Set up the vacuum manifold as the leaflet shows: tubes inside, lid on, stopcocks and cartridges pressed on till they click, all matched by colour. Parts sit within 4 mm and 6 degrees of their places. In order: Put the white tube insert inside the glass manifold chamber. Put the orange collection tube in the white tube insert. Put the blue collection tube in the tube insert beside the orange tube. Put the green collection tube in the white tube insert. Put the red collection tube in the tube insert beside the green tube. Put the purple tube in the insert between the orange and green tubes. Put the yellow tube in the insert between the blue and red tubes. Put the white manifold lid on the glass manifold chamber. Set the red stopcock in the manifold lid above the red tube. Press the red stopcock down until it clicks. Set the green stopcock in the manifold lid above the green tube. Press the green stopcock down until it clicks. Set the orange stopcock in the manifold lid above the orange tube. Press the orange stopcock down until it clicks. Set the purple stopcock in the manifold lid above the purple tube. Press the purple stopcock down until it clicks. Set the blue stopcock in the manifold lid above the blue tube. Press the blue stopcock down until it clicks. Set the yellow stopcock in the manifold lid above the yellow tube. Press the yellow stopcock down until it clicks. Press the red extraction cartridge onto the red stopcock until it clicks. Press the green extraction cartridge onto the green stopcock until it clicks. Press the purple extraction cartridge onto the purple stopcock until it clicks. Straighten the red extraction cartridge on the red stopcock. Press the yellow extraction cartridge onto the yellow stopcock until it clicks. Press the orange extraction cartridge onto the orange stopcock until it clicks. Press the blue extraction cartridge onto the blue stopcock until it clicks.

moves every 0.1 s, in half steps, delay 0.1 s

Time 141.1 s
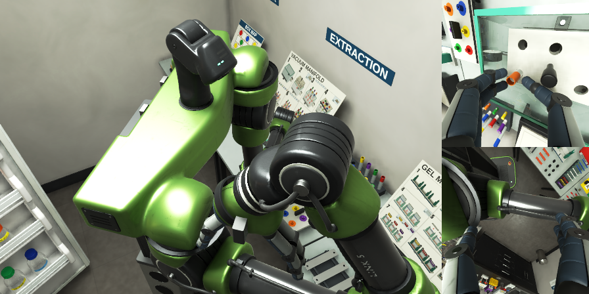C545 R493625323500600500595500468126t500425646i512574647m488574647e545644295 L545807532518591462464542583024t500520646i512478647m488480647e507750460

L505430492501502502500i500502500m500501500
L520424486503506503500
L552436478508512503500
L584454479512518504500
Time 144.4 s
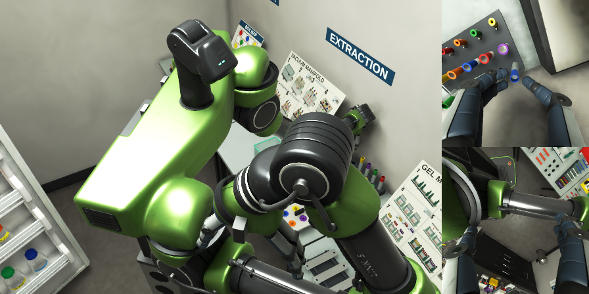C545 R493625323500600500595500468126t500425646i512574647m488574647e545644294 L621807550500600499511501599022t500520646i512480647m488481647e551729485

hold
L497500497
hold
hold
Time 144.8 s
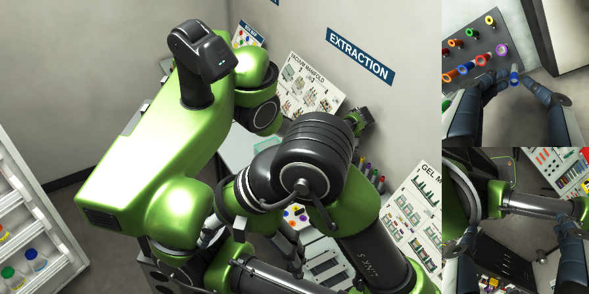C545 R493625323500600500595500468126t500425646i512574647m488574647e545644294 L621809550500600499511501599022t500520646i512480647m488481647e551729485

Lt500495500i500505500m500505500
Li500506500
Lt500495500i500506500m500505500
Lt500495500i500506500m500506500
Lt500496499i500503499m500503499
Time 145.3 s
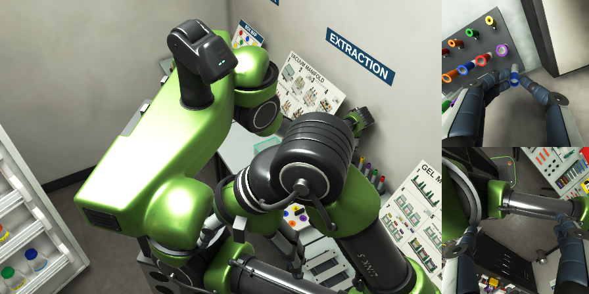C545 R493625323500600500595500468126t500425646i512574647m488574647e545644294 L621809550500600499511501599012t500515646i512486647m488486647e551729485

Lt500489496i500509497m500509497
Lt500495498i500504498m500504498
Lt500488495i500510496m500510496
Lt500481490i500517493m500516493
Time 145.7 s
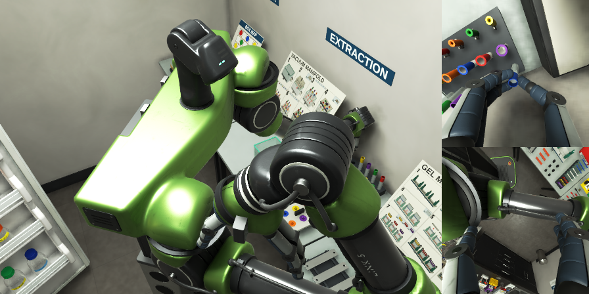C545 R493625323500600500595500468126t500425646i512574647m488574647e545644294 L621809550500600499511501599005t500511645i512489646m488489646e551729485

Lt500478488i500518492m500518492
L497492499t500480489
L497470499
L496444500500498500500
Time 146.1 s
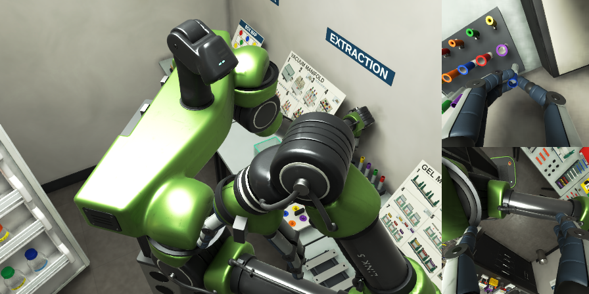C545 R493625323500600500595500468126t500425646i512574647m488574647e545644294 L621807550500600499511501599003t500510644i512490646m488490646e551729484

L487416494500494500500
L474400487500486500500
L450400470498482501500
L427408459498478501500
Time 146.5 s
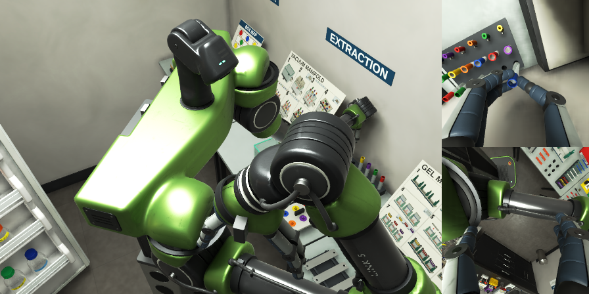C545 R493625323500600500595500468126t500425646i512574647m488574647e545644294 L617791548500600499504501600003t500510644i512490646m488490646e546734481

L409422451498476501500
L397436447498476501500
L390448446498476501500
L384458448498476501500
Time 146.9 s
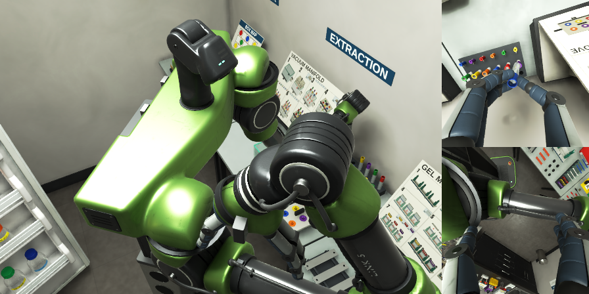C545 R493625323500600500595500468126t500425646i512574647m488574647e545644295 L600779539501600498490502599003t500510644i512490646m488490646e533742472

L380466449498476501500
L379470452498476501500
L378474454498476501500
L375478458497476503500
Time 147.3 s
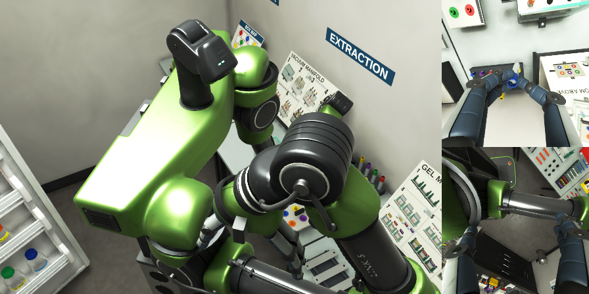C545 R493625323500600500595500468126t500425646i512574647m488574647e545644295 L579773530502600498475503597003t500510644i512490646m488490646e520748464

L374484462497476503500
L372486467498476501500
L369490475498476501500
L367494482498478501500
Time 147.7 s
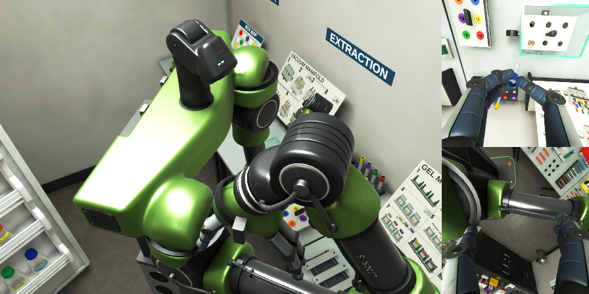C545 R493625323500600500595500468126t500425646i512574647m488574647e545644295 L556771524503600497461504592003t500510644i512490646m488490646e507751454

L370502496499478503500
L381512507499478503500
L413536514498482501500
L449556513500488500500
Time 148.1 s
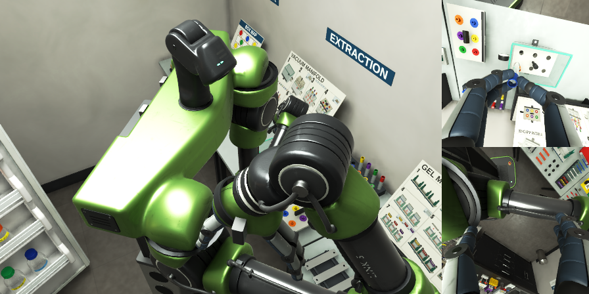C545 R493625323500600500595500468126t500425646i512574647m488574647e545644295 L535773524503600496449505586003t500510644i512490646m488490646e500751445

L478566509t500481490i500518491
L491562504
L497540503
L498520501
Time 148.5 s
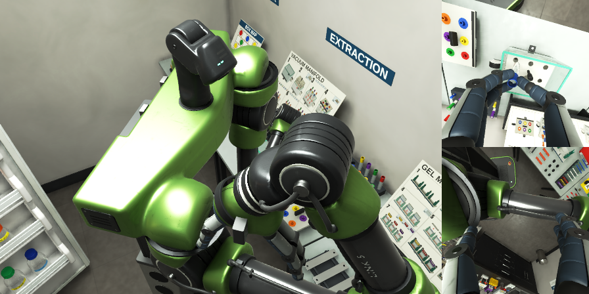C545 R493625323500600500595500468126t500425646i512574647m488574647e545644295 L533783526503600496447504585003t500510644i512490646m488490646e498751442

hold
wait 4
Lt500482491m500518492
hold
hold
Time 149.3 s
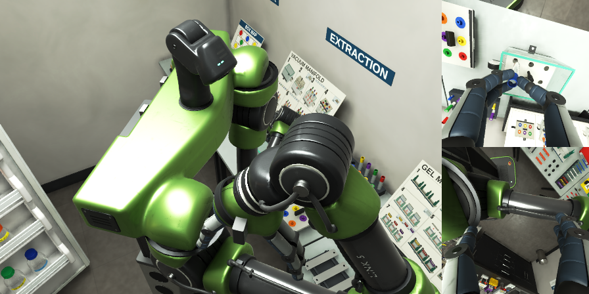C545 R493625323500600500595500468126t500425646i512574647m488574647e545644295 L533784526503600497447504585003t500510644i512490646m488490646e497751441

L499500503
hold
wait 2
L497518499495500498500
L497536499492500495500
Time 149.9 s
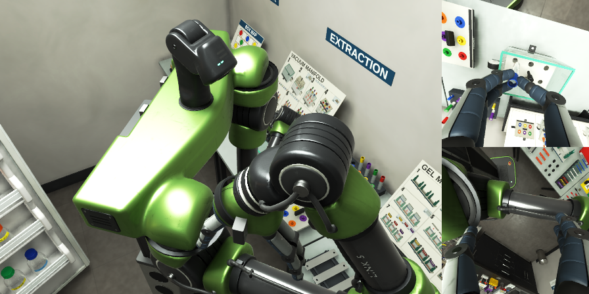C545 R493625323500600500595500468126t500425646i512574647m488574647e545644295 L533784526503600496447504585003t500510644i512490646m488490646e498751442

L497544499492500495500
L497540499
L497532499497502499500
L497522499500504500500
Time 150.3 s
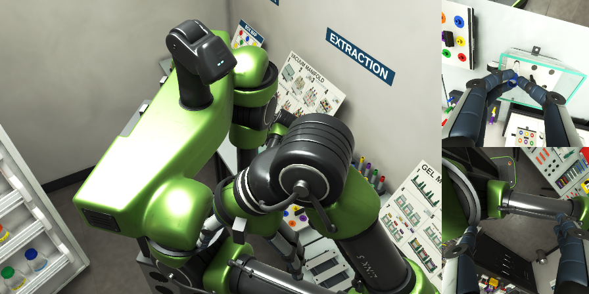C545 R493625323500600500595500468126t500425646i512574647m488574647e545644295 L533792525505600492447509585003t500510644i512490646m488490646e497751441

L498512501500512500500
L499506503500522500500
L499502503500530500500
L501502502500536500500
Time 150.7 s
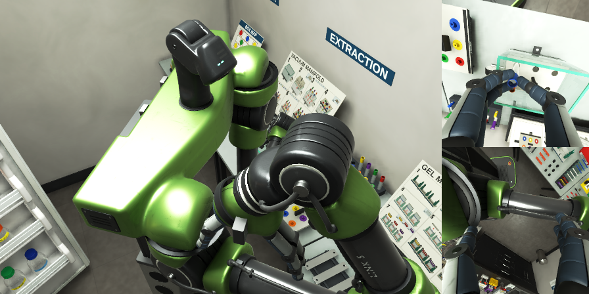C545 R493625323500600500595500468126t500425646i512574647m488574647e545644295 L533794525504600491455510589003t500510644i512490646m488490646e497751440

L500502500500534500500
L498502501500532500500
L498506501499522498500
L498508501501514497500
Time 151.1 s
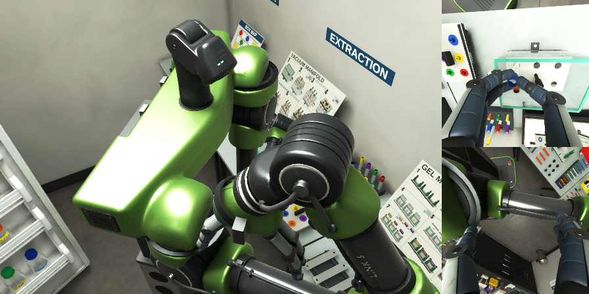C545 R493625323500600500595500468126t500425646i512574647m488574647e545644295 L533795526502600490475510596003t500510644i512490646m488490646e496750438

L498508501m500518491
L498504501500502500500
hold
hold
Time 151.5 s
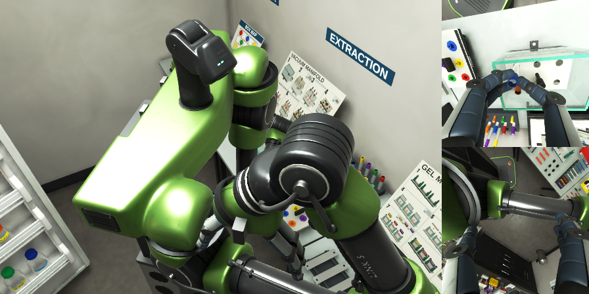C545 R493625323500600500595500468126t500425646i512574647m488574647e545644295 L533796526502600490479510597003t500510644i512490646m488490646e496750438

L499506503490500497500
L499514503481500494500
L498522505469500492500
L496528506463500493500
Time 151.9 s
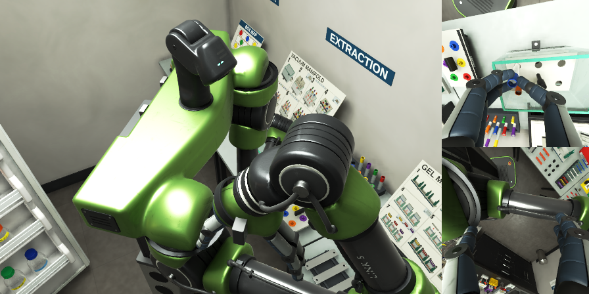C545 R493625323500600500595500468126t500425646i512574647m488574647e545644294 L533798526504598483479517596003t500510644i512490646m488490646e499751442

L496530506460500491500
L498530505463498493500
L496522501476486494500t500483492m500519490
L495512498489470498500
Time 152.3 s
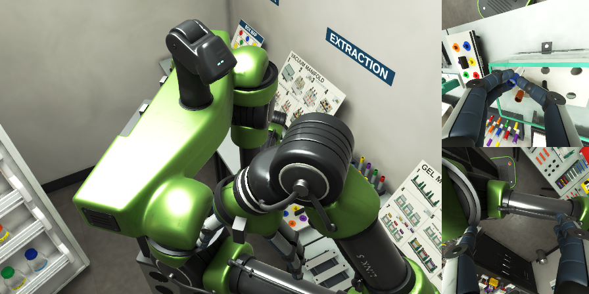C545 R493625323500600500595500468126t500425646i512574647m488574647e545644294 L533803527509592461479540590002t500509643i512490646m488489646e503751452

L494504496497460499500t500485493i500516492m500522488
L493504494499458498500i500513493
L495508498500470500500
L498512501500488500500
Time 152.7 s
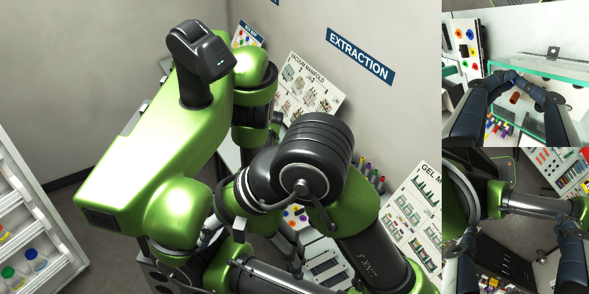C545 R493625323500600500595500468126t500425646i512574647m488574647e545644295 L532804526519591463460542582000t500508643i512493645m488489646e502751451

L501516502498506501500
L501516502497514499500
L501510502497512499500
hold
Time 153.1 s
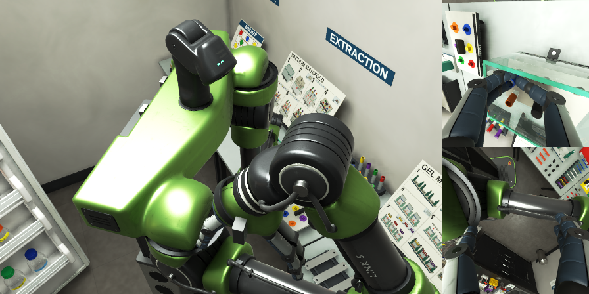C545 R493625323500600500595500468126t500425646i512574647m488574647e545644295 L533807526518591462462542582000t500508643i512494644m488489646e503751451

hold
hold
Lt500492497i500506497m500512494
Lt500499500i500501500m500501500
Lt500502500i500499500m500499500
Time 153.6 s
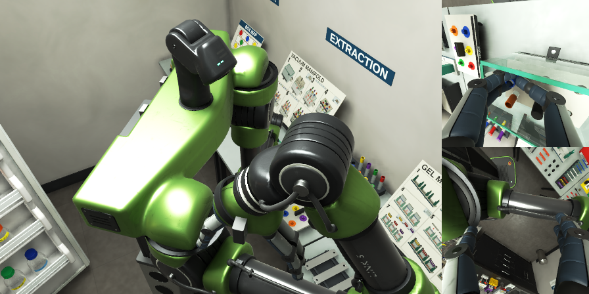C545 R493625323500600500595500468126t500425646i512574647m488574647e545644295 L533807527517591461463542583001t500508643i512493645m488488647e503751452

Lt500503500i500498500m500498500
Lt500504500i500497499m500497499
Lt500507501i500492500m500495499
Lt500509502i500489502
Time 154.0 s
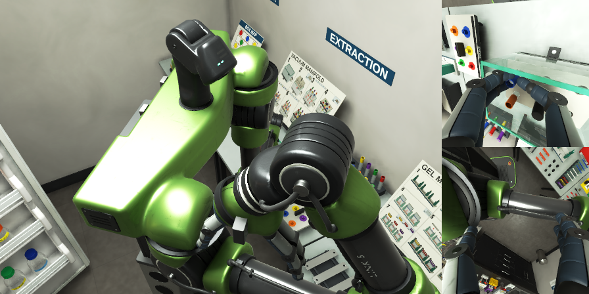C545 R493625323500600500595500468126t500425646i512574647m488574647e545644295 L533807526517591461463542583008t500512643i512491644m488484647e503751452

Lt500506501i500488502m500496499
Lt500503501i500489502
Lt500501501i500495501m500499500
L497486499t500501501i500500501m500501501
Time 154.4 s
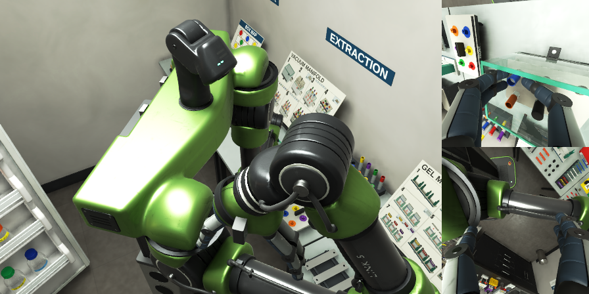C545 R493625323500600500595500468126t500425646i512574647m488574647e545644295 L533807526517590461463543583023t500519645i512479646m488479646e503751452

L497462499i500502501
L506440498503502501500m500502500
L518428497504506500500
L547436493507512502500
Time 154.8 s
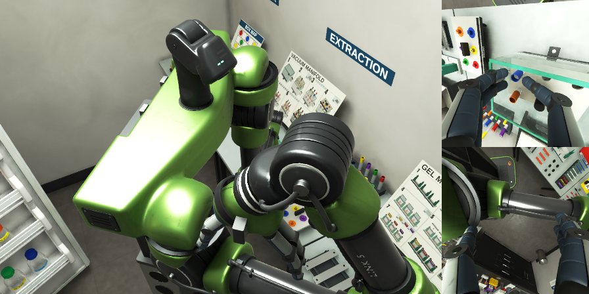C545 R493625323500600500595500468126t500425646i512574647m488574647e545644295 L533800526517591462463541583023t500520645i512480647m488481647e503751452

L581452488510518505500
L608470485513522506500
L620480483515524505500
L623486481516526503500
